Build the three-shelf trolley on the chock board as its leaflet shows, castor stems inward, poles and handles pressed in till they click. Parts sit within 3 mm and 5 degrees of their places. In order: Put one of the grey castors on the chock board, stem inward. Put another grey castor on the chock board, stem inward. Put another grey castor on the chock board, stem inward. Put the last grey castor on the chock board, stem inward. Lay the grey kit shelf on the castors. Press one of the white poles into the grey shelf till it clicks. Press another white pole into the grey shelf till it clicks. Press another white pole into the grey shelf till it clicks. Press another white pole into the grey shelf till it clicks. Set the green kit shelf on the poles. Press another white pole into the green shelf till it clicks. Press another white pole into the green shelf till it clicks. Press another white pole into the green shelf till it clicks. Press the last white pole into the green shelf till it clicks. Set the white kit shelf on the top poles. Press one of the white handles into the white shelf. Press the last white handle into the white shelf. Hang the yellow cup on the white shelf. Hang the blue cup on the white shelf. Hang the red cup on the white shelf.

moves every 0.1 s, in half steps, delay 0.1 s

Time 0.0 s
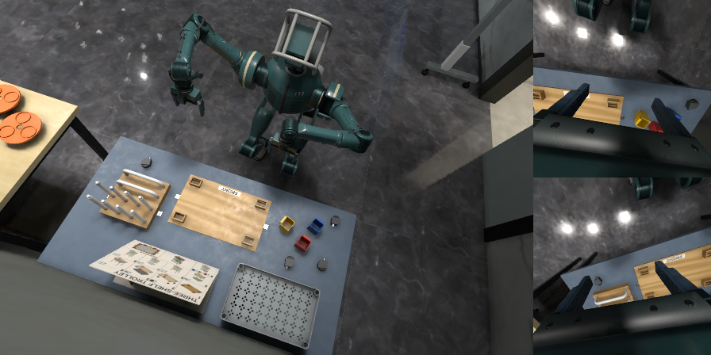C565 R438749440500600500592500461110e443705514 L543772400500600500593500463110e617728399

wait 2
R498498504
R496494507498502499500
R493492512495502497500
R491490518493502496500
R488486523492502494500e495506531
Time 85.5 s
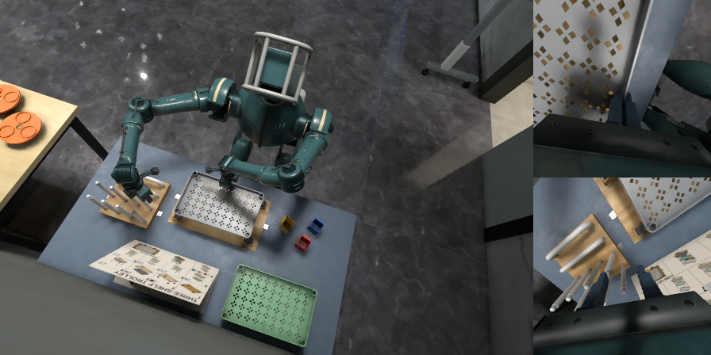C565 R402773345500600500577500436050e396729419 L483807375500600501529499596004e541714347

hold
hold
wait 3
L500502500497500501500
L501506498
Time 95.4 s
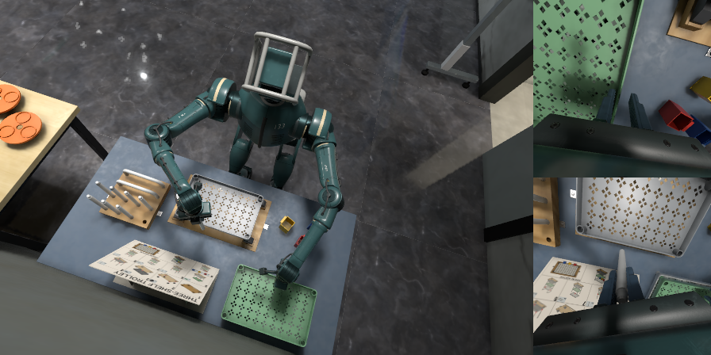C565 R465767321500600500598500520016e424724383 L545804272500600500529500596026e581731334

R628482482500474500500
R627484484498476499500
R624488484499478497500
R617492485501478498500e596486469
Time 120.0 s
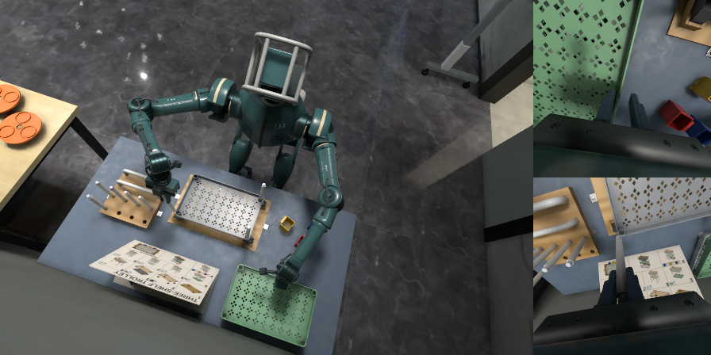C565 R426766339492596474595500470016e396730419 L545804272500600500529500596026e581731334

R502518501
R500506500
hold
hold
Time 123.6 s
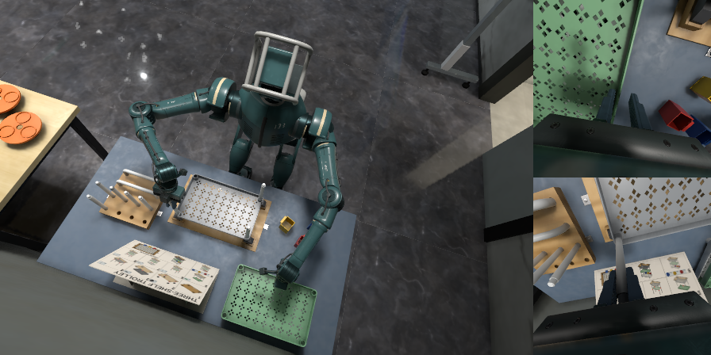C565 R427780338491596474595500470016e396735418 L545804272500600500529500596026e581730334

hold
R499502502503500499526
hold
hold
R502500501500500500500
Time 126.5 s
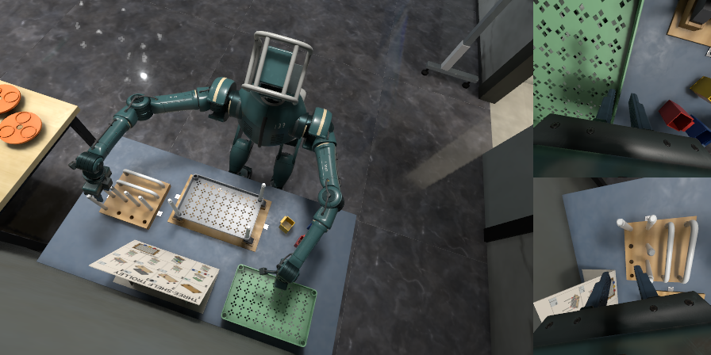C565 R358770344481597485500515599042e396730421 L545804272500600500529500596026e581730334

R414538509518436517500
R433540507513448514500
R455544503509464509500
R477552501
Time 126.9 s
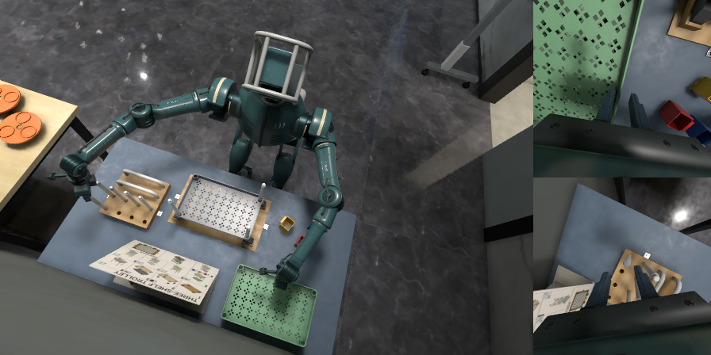C565 R341779347477597487458502591042e399732413 L545804272500600500529500596026e581730334

R495560497501496503500
R499564497
R500562500
R501550498
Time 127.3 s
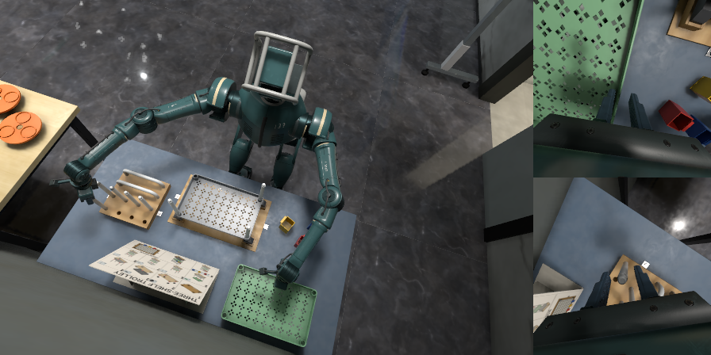C565 R340792346477596488454500589042e399738412 L545804272500600500529500596026e581730334

R500534500
hold
R500504500
hold
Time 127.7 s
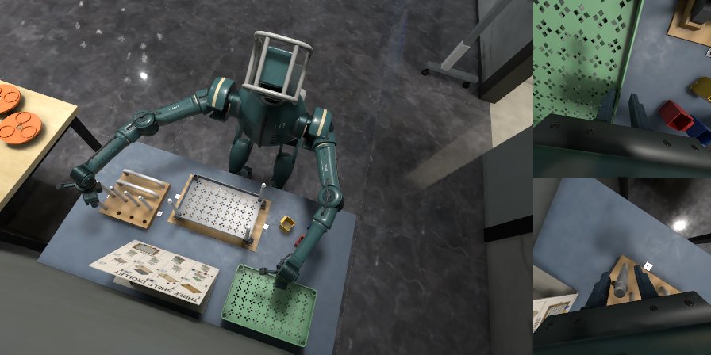C565 R340798346476596487454500589042e399740412 L545804272500600500529500596026e581730334

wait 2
R500500500500500500460
R500500500500500500460
R500500500500500500461
hold
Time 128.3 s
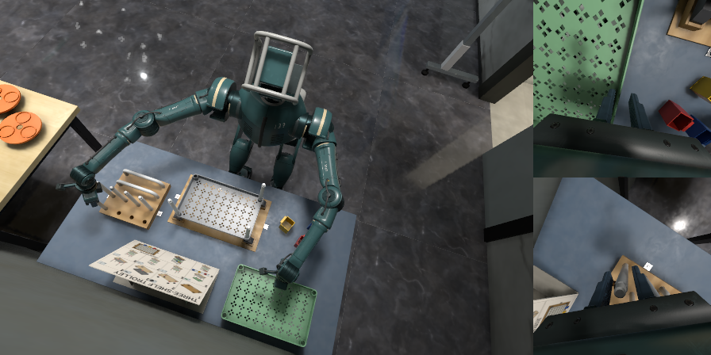C565 R340798346476596487454500589026e399740412 L545804272500600500529500596026e581730334

hold
hold
hold
hold
R500484500
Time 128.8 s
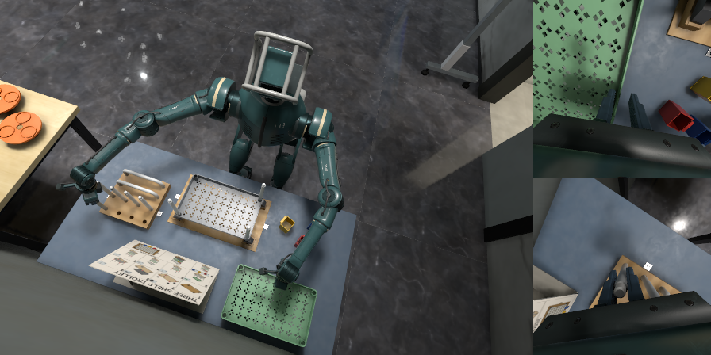C565 R340798346476596488454500589016e399740412 L545804272500600500529500596026e581730334

R500466500e496478503
R500448500
R502436501
R508422502500502500500
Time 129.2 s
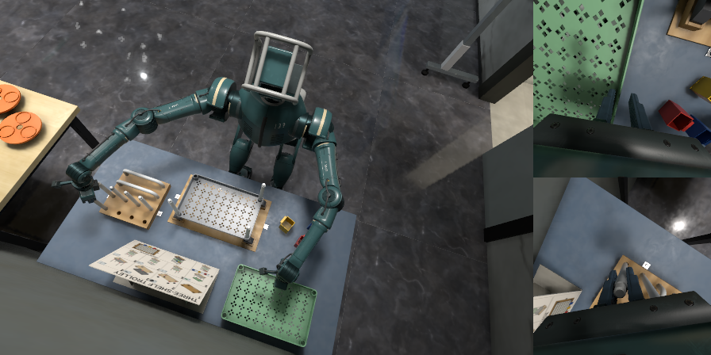C565 R340788346476596487454500589016e399735413 L545804272500600500529500596026e581730334

R517406502499504502500
R532394504497508501500
R547392509496512500500
R563398513493516501500e486464547
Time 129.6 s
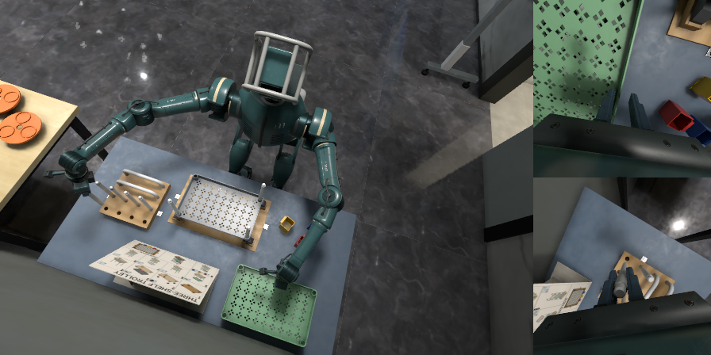C565 R346766347475596487459502591016e396727419 L545804272500600500529500596026e581730334

R575406517493520501500e489468546
R585416523494522499500
R594426527494524499500
R602444534494524499500
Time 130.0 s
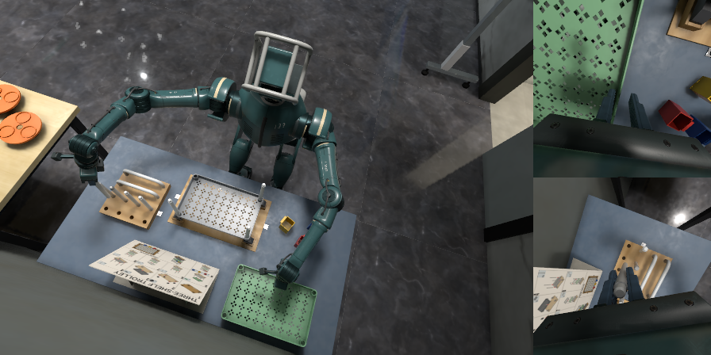C565 R364747352471595485474507596016e394722429 L545804272500600500529500596026e581730334

R607458537495526497500
R611474543497526496500
R615486548500526496500
R613500551500524496500e499494515
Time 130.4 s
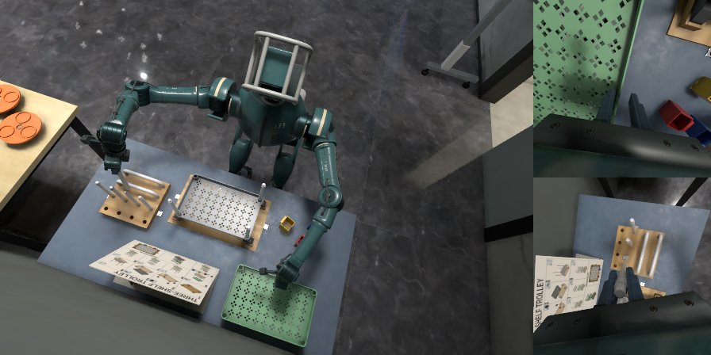C565 R388740361469594488493511599016e393722435 L545804272500600500529500596026e581730334

R613512551503524495500e501482514
R612524553504524493500e503476515
R612532553506522494500e504474509
R610540554507522495500e506470501
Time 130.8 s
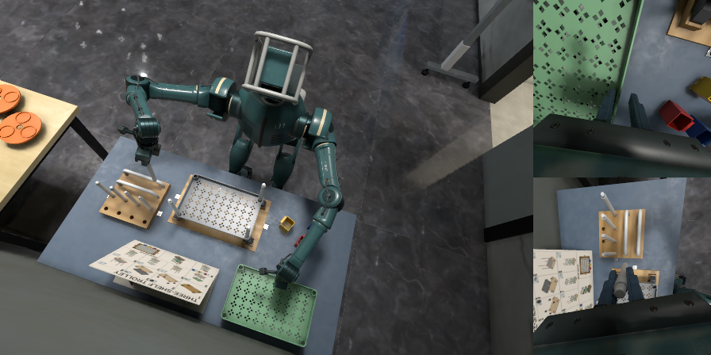C565 R412744372470595494510510599016e394718438 L545804272500600500529500596026e581730334

R607548555508522493500e507474490
R601558554508520493500e508484481
R594568550510520494500
R576572540509516496500
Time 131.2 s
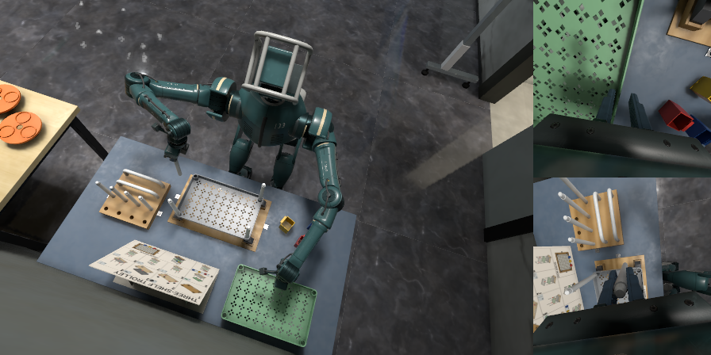C565 R433756384472596503525504597016e395714434 L545804272500600500529500596026e581730334

R557572528507510495500
R533560515505506496500
R512544507
R502524501
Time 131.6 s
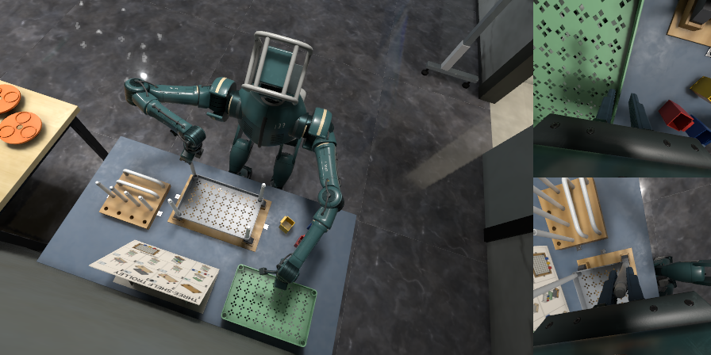C565 R441769388474596508530500595016e395716430 L545804272500600500529500596026e581730334

hold
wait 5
R501502498
R502506496
R502510496
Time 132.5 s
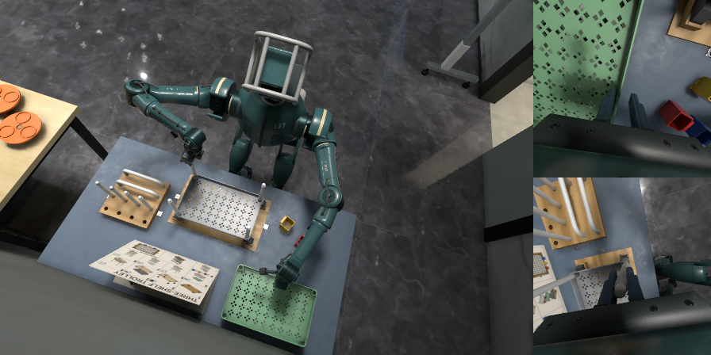C565 R441770387474596508530500595016e395717429 L545804272500600500529500596026e581730334

R502510496
R501510498
R501510498
R500512500
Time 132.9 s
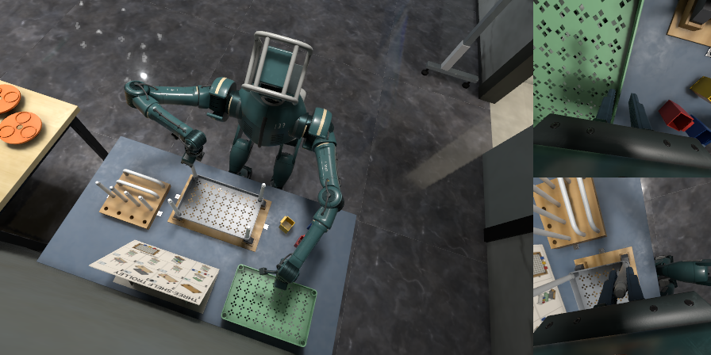C565 R441772387474596508530500595016e395717428 L545804272500600500529500596026e581730334

R500512500
R500510500
R500510500
R500510500
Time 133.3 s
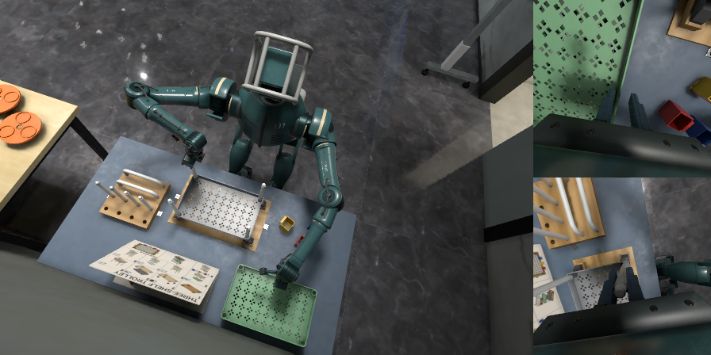C565 R441775387474596508530500595016e395718428 L545804272500600500529500596026e581730334

R500512500
R500512500
R500510500
R500510500
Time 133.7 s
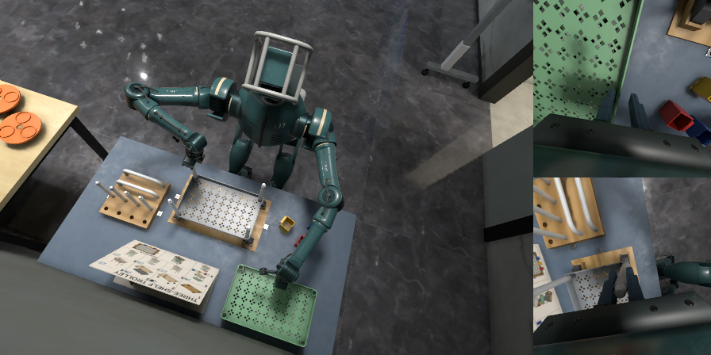C565 R441777387474596508530500595016e395719428 L545804272500600500529500596026e581730334

R500510500
R500510500
R500512500
R500512500
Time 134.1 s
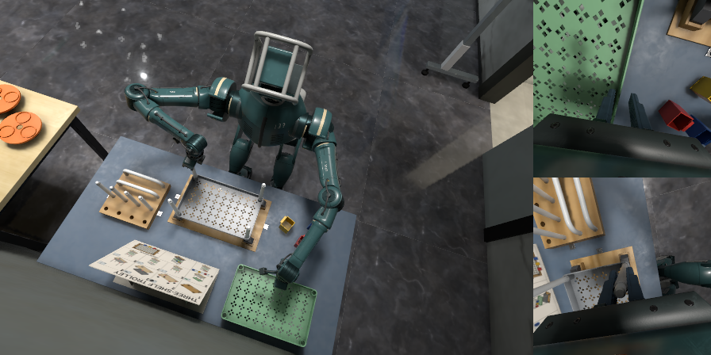C565 R441780387474596508530500595016e395720427 L545804272500600500529500596026e581730334

R500512500
R500518500
R500522500
R500500500
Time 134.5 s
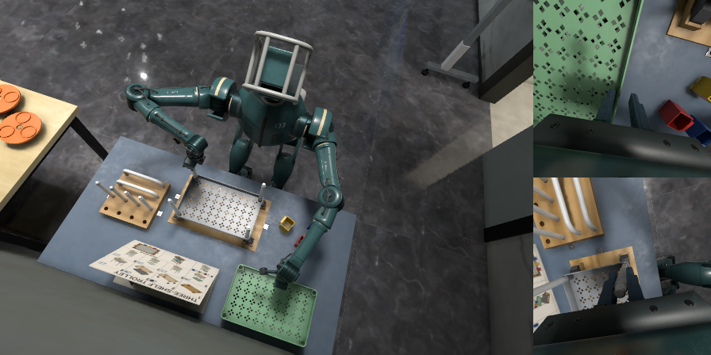C565 R441780387474596508530500595016e395721427 L545804272500600500529500596026e581730334

hold
hold
hold
hold
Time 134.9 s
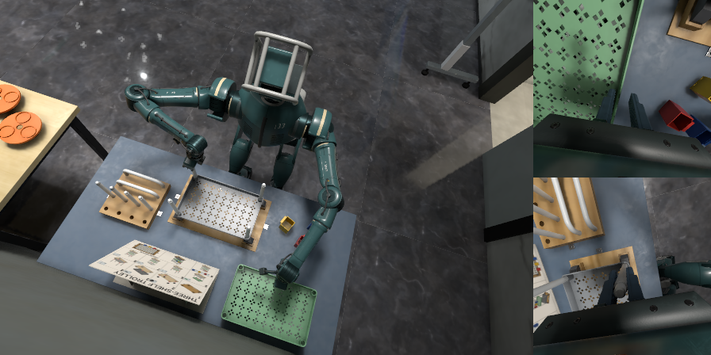C565 R441780387474596508530500595016e395721427 L545804272500600500529500596026e581730334

hold
R500502500500500500520
hold
hold
hold
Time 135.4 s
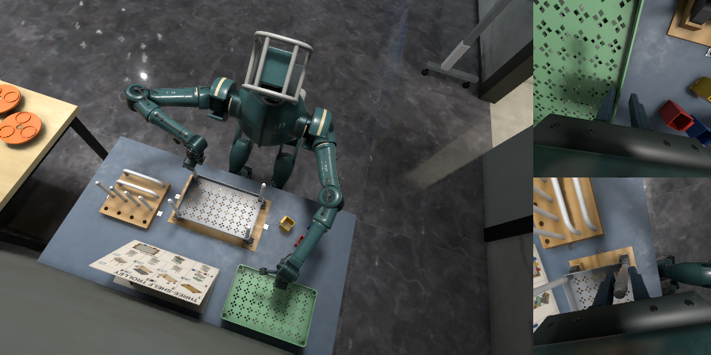C565 R441780387474596508530500595035e395721427 L545804272500600500529500596026e581730334

R500498500
R500484500
R500468500
R500448500
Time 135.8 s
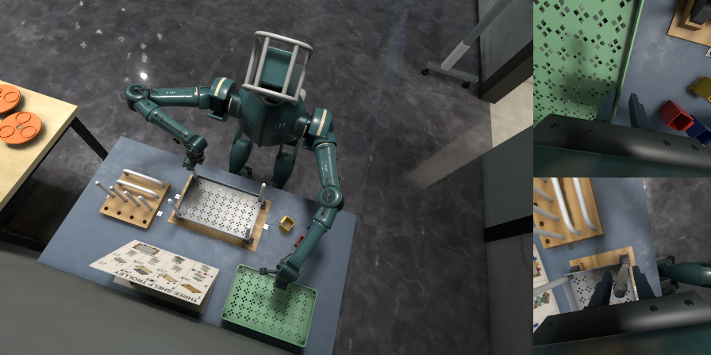C565 R441778387474596508530500595036e395720428 L545804272500600500529500596026e581730334

R500432500
R496434498500502500500
R489448494498504499500
R470464484494512494500
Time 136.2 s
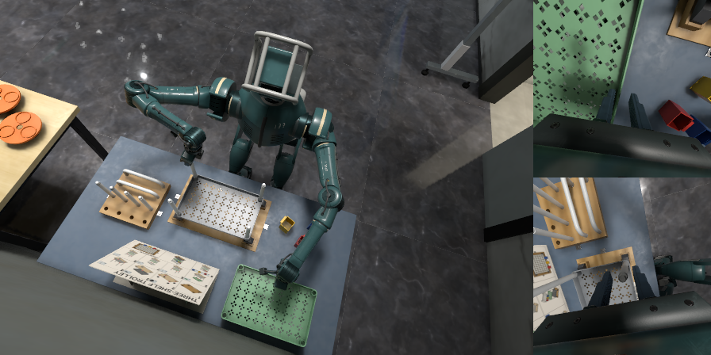C565 R440765387474596508531501595036e396715430 L545804272500600500529500596026e581730334

R449476468487522491500
R431492447481534485500e489518546
R421506431476540481500
R417516422477540479500
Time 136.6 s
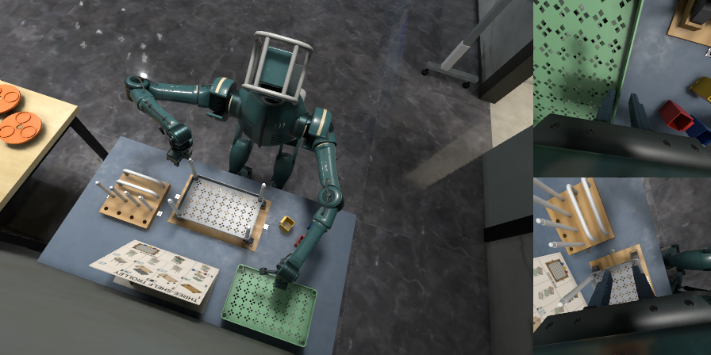C565 R429761378484599501549507587036e393719438 L545804272500600500529500596026e581730334

R419524418477538479500
R425524424481534481500
R434522433484528483500
R452518450489520487500
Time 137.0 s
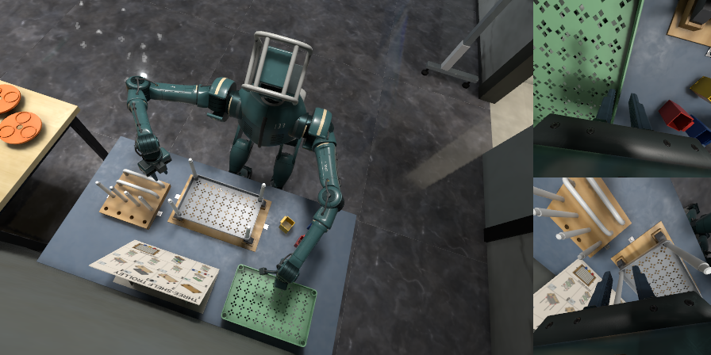C565 R412765362498599489572509569036e393724439 L545804272500600500529500596026e581730334

R469512465493514492500
R484506483
R497502494498502499500
hold
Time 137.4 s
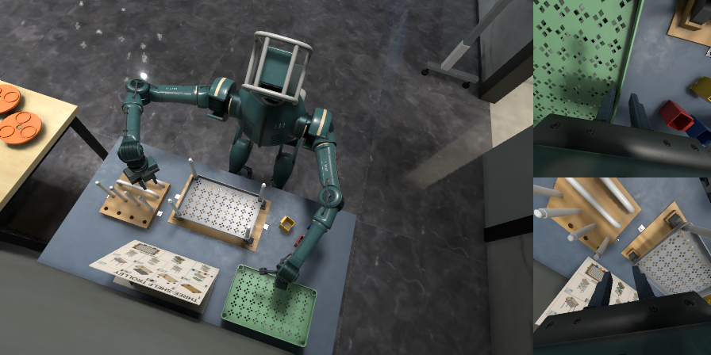C565 R406767356503599485578507562036e393724437 L545804272500600500529500596026e581730334

R500500500
L500502500500500500515
L499516497
L499532497
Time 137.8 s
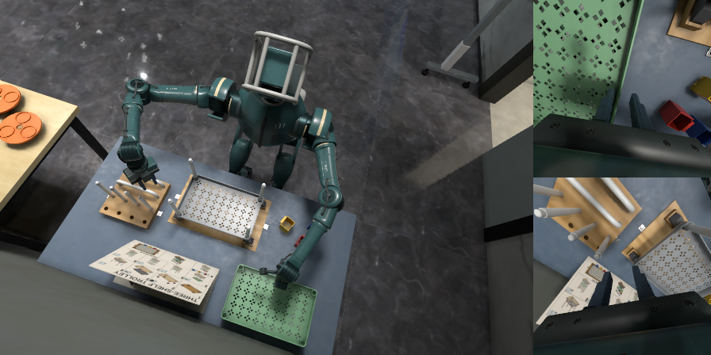C565 R406767356503599485578507562036e393724437 L545805272500600500529500596037e581731334

L499546497
L499552497
L498548499500498500500
L500536500
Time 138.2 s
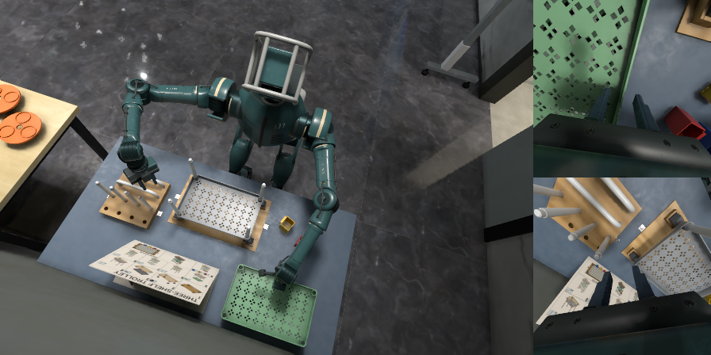C565 R406767355503599485578507562036e393724438 L545815271500600500529500596041e578738334

L500518500
L500506500
hold
hold
L500500500500500500460
